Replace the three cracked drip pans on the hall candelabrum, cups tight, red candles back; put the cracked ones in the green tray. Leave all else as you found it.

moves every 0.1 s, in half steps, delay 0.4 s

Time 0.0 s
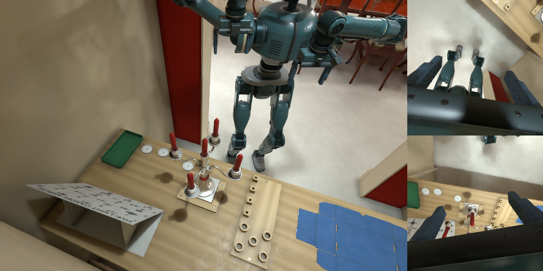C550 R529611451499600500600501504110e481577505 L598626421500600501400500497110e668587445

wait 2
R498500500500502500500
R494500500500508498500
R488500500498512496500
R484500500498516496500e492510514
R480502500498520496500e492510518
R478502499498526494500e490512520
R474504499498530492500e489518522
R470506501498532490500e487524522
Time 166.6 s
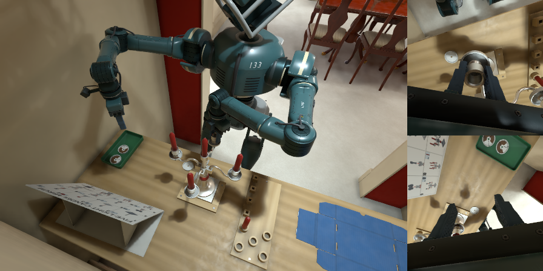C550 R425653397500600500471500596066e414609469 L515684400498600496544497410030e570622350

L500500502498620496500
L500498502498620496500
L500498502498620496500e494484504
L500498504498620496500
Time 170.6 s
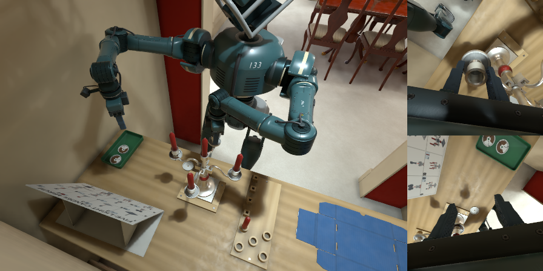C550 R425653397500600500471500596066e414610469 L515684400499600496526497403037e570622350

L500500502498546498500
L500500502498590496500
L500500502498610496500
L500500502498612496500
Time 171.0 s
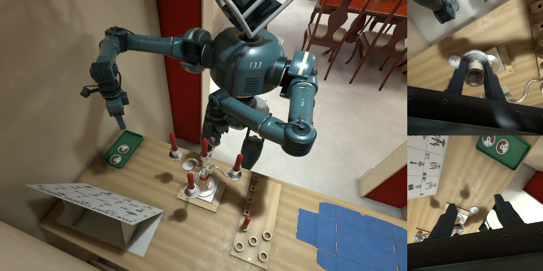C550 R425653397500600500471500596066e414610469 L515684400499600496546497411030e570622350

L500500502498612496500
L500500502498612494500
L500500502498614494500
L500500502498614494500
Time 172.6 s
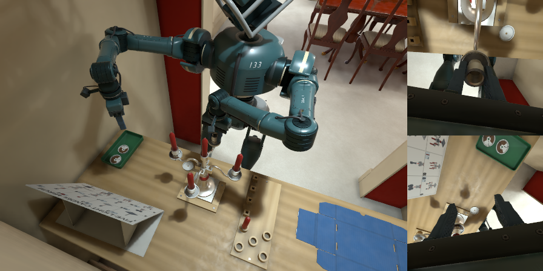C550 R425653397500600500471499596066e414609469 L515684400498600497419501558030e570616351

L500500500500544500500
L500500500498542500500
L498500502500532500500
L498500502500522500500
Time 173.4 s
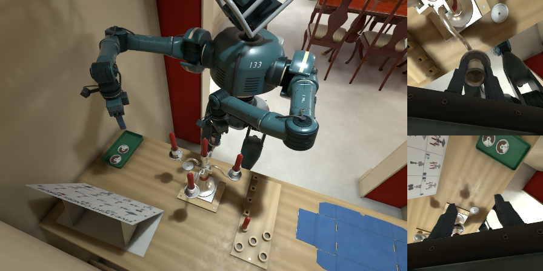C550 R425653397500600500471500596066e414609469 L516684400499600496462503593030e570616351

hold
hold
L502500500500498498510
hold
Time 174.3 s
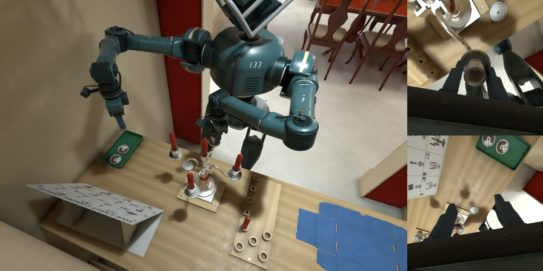C550 R425653397500600500471500596066e414609469 L516684400499600497462503593040e570616351

L502424490500496500500
L501408474500494500500
L503404448500492500500
L506410424500490500500
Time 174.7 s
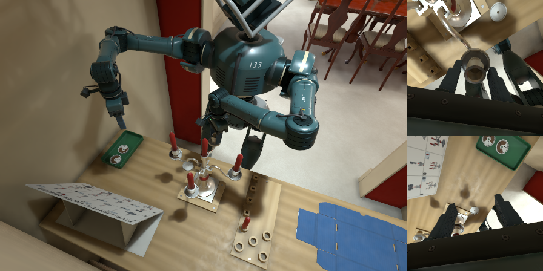C550 R425653397500600500471500596066e414609469 L516680400499600497462503592046e571613351

L510426404502488500500
L513444392502488498500
L517462384500486498500
L523480381500486500500
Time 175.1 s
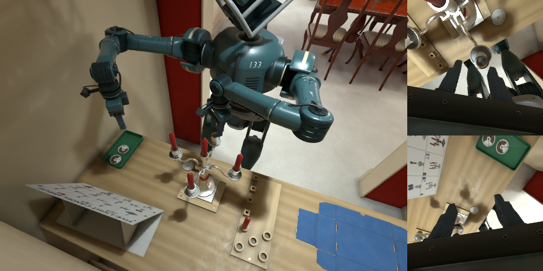C550 R425653397500600500471500596066e414609469 L516661392499600497457502590046e580604350

L529500379500486500500e556510497
L535522381500486500500e552518497
L539540389500486498500e548526497
L544558399500486498500e544536497
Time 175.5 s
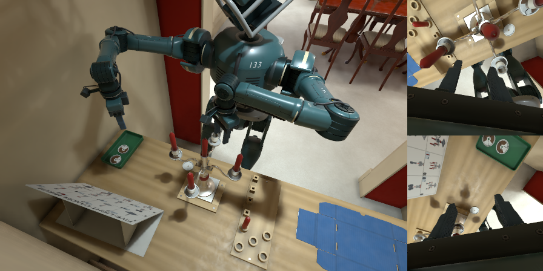C550 R425653397500600500471500596066e414609469 L519650370499600498449502586046e593603348

L546572411500486500500e542538499
L546584423500486500500
L546594435500486500500
L545602445500486500500
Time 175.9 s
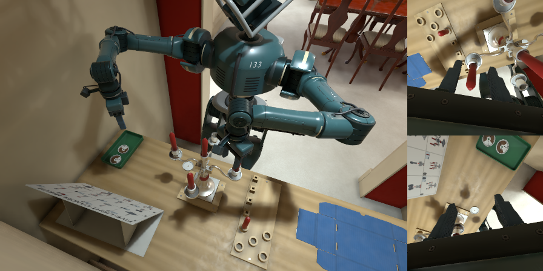C550 R425653397500600500471500596066e414609469 L527656346500600499441501581046e603609348

L543608457500488500500
L537610465500490500500
L531612475500490500500
L522598485500492500500
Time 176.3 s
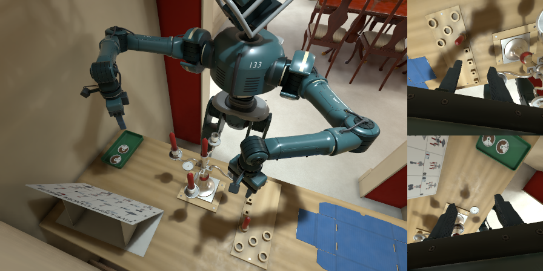C550 R425653397500600500471500596066e414609469 L536674330500600500433500574046e610618348

L514576494
L504546496498498500500
L500520500
L500504500
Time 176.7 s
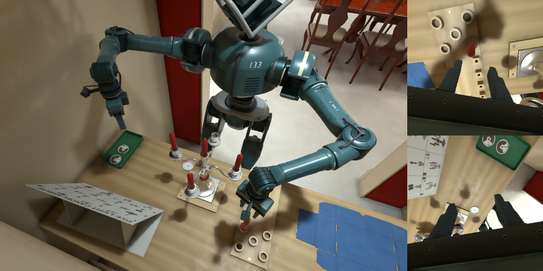C550 R425653397500600500471500596066e414609469 L544697323500600501427500569046e613628349

hold
hold
L500520500500500500486
L498542500
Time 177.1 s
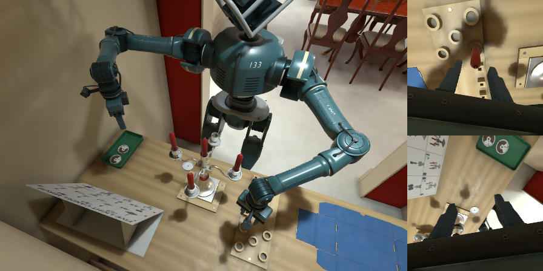C550 R425653397500600500471500596066e414609469 L545706323500600500426500567046e612631349

L498560500e486520500
L500562500500500502500
L500552500
L500536500
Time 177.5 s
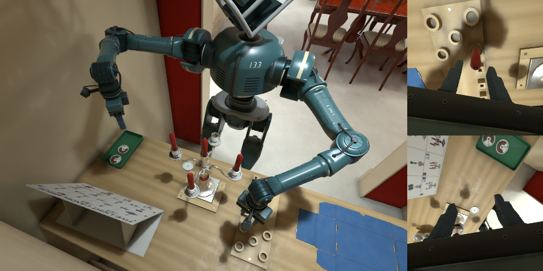C550 R425653397500600500471500596066e414609469 L545710323500600500426500567033e611633349

L500518500
L500506500
hold
L500500500500500500484
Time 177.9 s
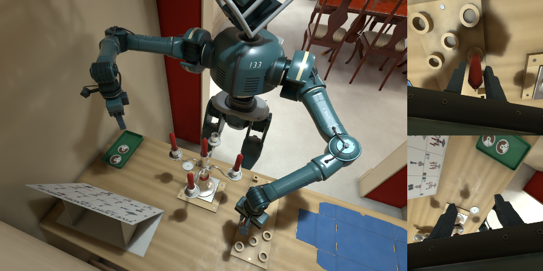C550 R425653397500600500471500596066e414609469 L545721322500600500426500567032e609637349

hold
hold
hold
hold
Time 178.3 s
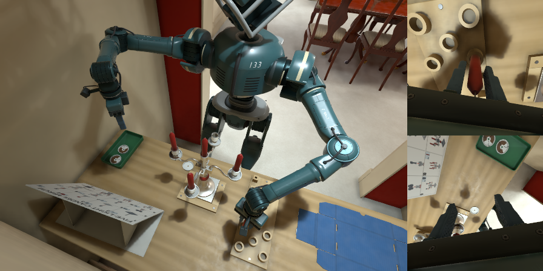C550 R425653397500600500471500596066e414609469 L545722322500600500426500567025e609638349

L500500500500500500494
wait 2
L500482500
L500464500
L500444502500502500500
L502432506500508500500
L508410516500514500500
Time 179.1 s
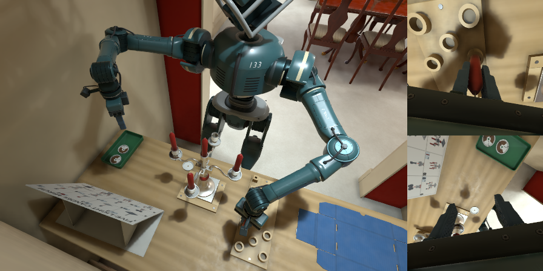C550 R425653397500600500471500596066e414609469 L545721322500600500426500567020e609637349

L513394528500520500500
L515386540500524500500
L513386548500528498500
L511390556500530498500
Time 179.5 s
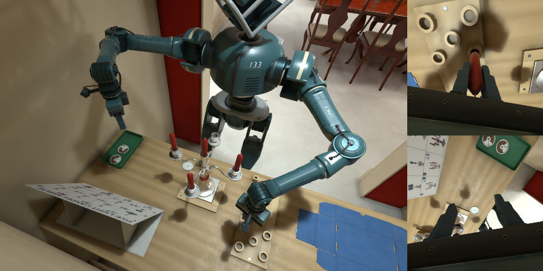C550 R425653397500600500471500596066e414609469 L545709323499600500429500570020e614630349

L509394562500532498500e524452509
L506398570500534500500e516450510
L500404578500536500500
L490414588500536498500
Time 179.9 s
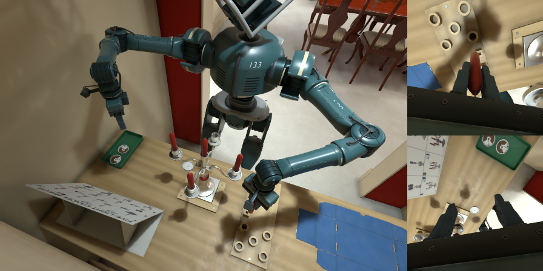C550 R425653397500600500471500596066e414609469 L548685332499600499443501582020e622621351

L480422592500536498500
L468436601500538498500
L457450607500538500500
L445470607500536500500
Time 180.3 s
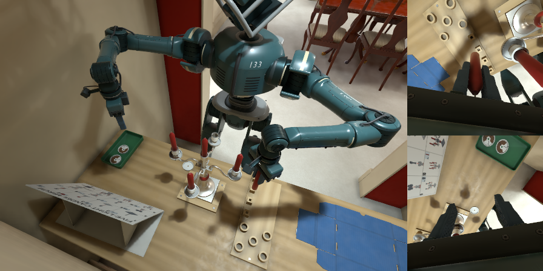C550 R425653397500600500471500596066e414609469 L549664347499600498465502594020e624611353

L435488608500534500500e400466486
L428506604500530500500
L424516600500528500500
L420526592500526500500
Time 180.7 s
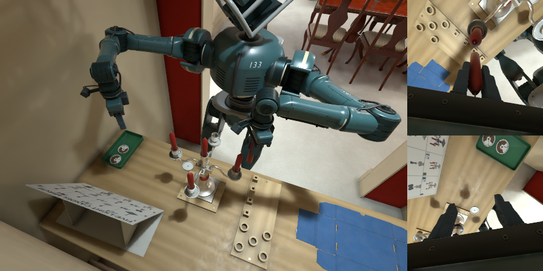C550 R425653397500600500471500596066e414609469 L542652368499600497491503600020e612604350

L424532580500522500500
L439530561502516500500e408502516
L459522541502508502500
L478512519500504502500
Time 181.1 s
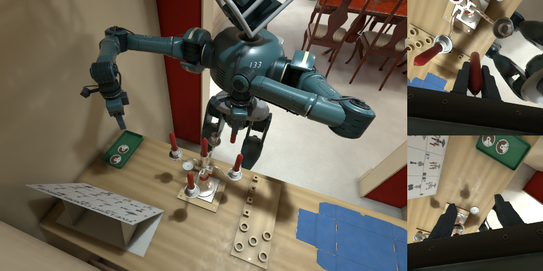C550 R425653397500600500471499596066e414609469 L527653389499600496512504599020e587600350

L492504506
hold
hold
L500502500
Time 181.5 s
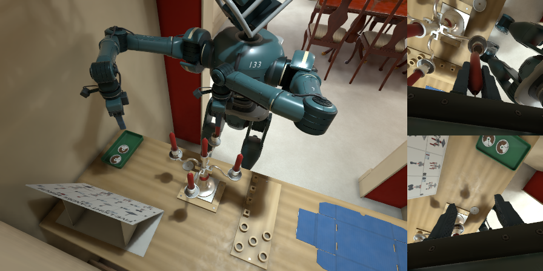C550 R425653397500600500471500596066e414609469 L516659401499600496522504597020e572601352

L500506500
L498508500
L498508500
L498508500
L500510500
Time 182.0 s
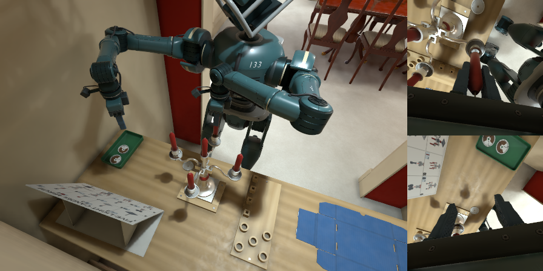C550 R425653397500600500471500596066e414609469 L516659401499600496523504597020e572601352

L500512500
L500512500
L500510500
L500510498
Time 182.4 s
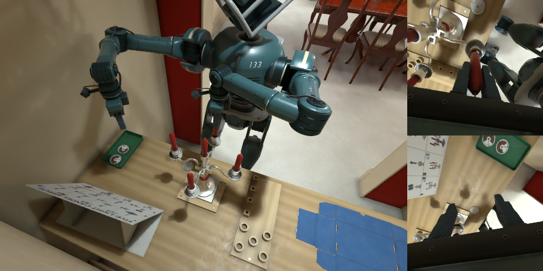C550 R425653397500600500471500596066e414609469 L515661401499600496523504597020e571602352

L500512498
L500512500
L500512500
L500512500
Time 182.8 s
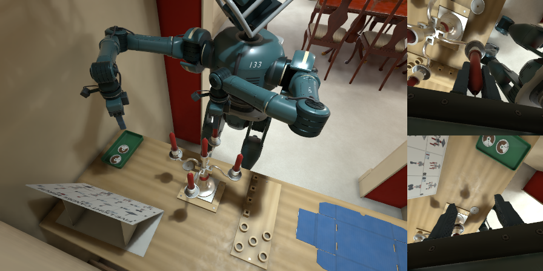C550 R425653397500600500471500596066e414609469 L515663401499600496523504597020e571603352

L500512500
L500510500
L500508500
hold
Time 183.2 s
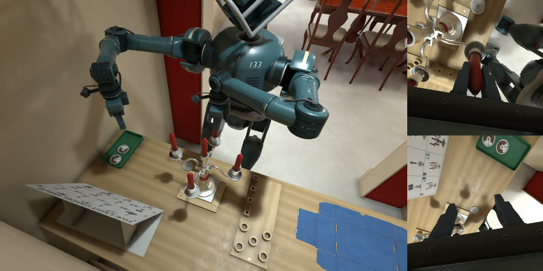C550 R425653397500600500471500596066e414609469 L515666401499600496523504597020e571605352

hold
hold
L500502500500500500510
hold
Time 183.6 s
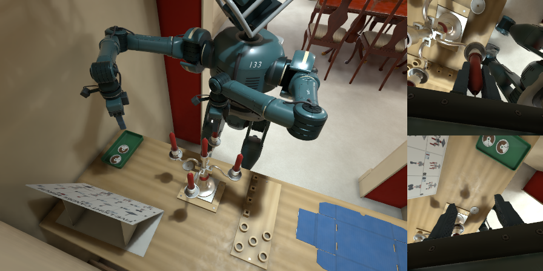C550 R425653397500600500471500596066e414609469 L515668401499600496523504597020e571606352

hold
hold
L500490500
L500470500
L500450500500498500516
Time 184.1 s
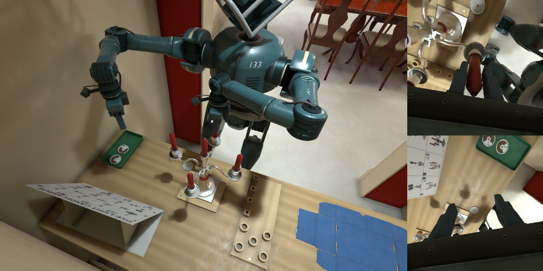C550 R425653397500600500471500596066e414609469 L515668401499600496523504597030e571606352

L498434502500494500500
L492416502502490498500
L480400500502484498500e494444520
L462400495500478498500
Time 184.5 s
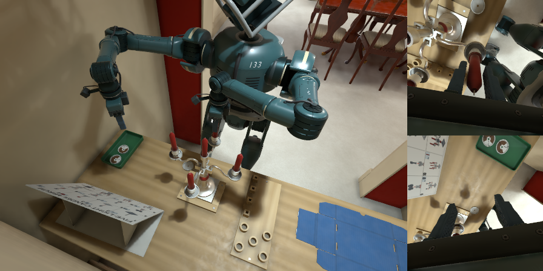C550 R425653397500600500471500596066e414609469 L515664401499600496523504597030e571603352

L442414485500474498500
L423446474502472498500
L409480460502470498500
L405514452500470498500
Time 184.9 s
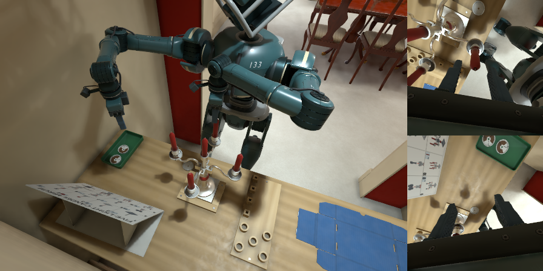C550 R425653396500600500471500596066e414609469 L513646401500600497514503599046e570593356

L405540448500470500500
L411556450498472500500
L417564452498476500500
L431558464498482500500
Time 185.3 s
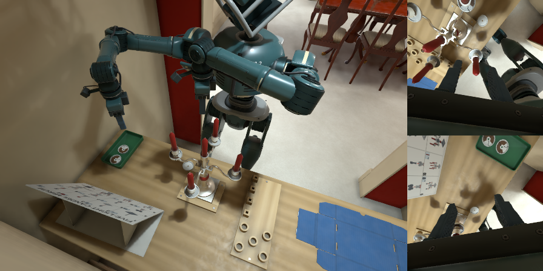C550 R425653397500600500471499596066e414609469 L496636395502600499493502600046e559591362

L449544475498488500500
L470528487
L486514494
L496504498500500502500
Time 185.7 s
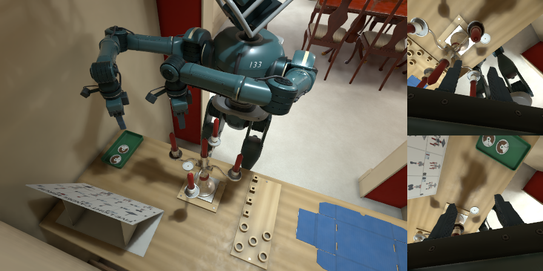C550 R425653397500600500471500596066e414609469 L478647385504600499474502597046e547598367

hold
hold
L500522500500500500486
L500544500
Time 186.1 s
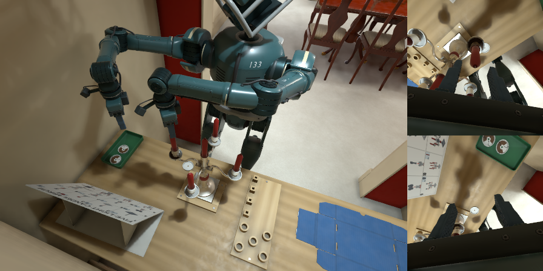C550 R425653397500600500471500596066e414609469 L473652383504600499471503596046e544601369

L502560500
L502564500e502526492
L502556500e502522494
L502538500e502514496
